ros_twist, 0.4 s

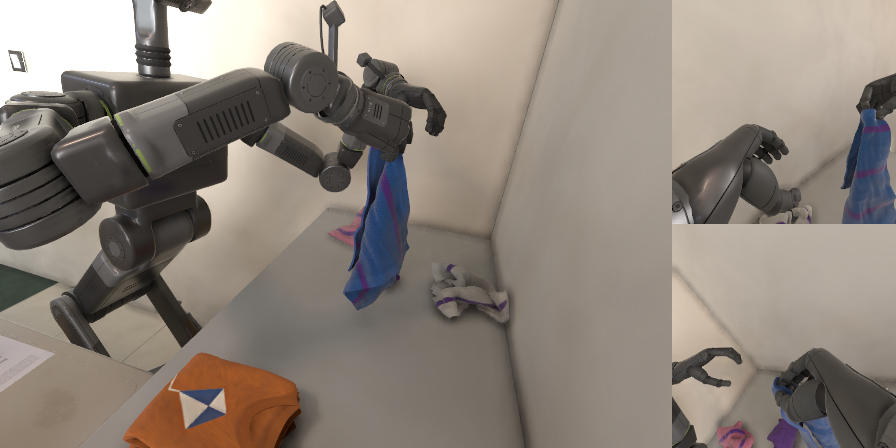R 512 39 1206, -27 84 -47, 96 29 -2, 0, tips 16 43 122, 20 57 125, 4 56 124, -12 53 122, -27 54 109. L 513 252 1188, 30 -53 -80, -89 14 -43, 50, tips 14 -14 124, 21 -79 126, 4 -79 126, -13 -80 122, -27 -82 109. Base. Camera 715 -563 1304, -38 83 -40, 89 45 9

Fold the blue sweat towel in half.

right_twist: {linear: {x: 0.004, y: -0.012, z: 0.013}, angular: {x: -0.11, y: -0.17, z: -0.04}}
right_gripper: {position: 0.000}
right_thumb: {thumb_x: 0.000, thumb_y: 0.000, thumb_z: 0.000}
right_index: {index_x: 0.000, index_y: 0.000, index_z: 0.000}
right_middle: {middle_x: 0.000, middle_y: 0.000, middle_z: 0.000}
right_ring: {ring_x: 0.000, ring_y: 0.000, ring_z: 0.000}
right_little: {little_x: 0.000, little_y: 0.000, little_z: 0.000}
left_twist: {linear: {x: -0.005, y: 0.021, z: -0.028}, angular: {x: -0.12, y: 0.08, z: -0.05}}
left_gripper: {position: 0.050}
left_thumb: {thumb_x: 0.000, thumb_y: 0.000, thumb_z: 0.000}
left_index: {index_x: 0.000, index_y: 0.000, index_z: 0.000}
left_middle: {middle_x: 0.000, middle_y: 0.000, middle_z: 0.000}
left_ring: {ring_x: 0.000, ring_y: 0.000, ring_z: 0.000}
left_little: {little_x: 0.000, little_y: 0.000, little_z: 0.000}
cmd_vel: {linear: {x: 0.000, y: 0.000}, angular: {z: 0.000}}
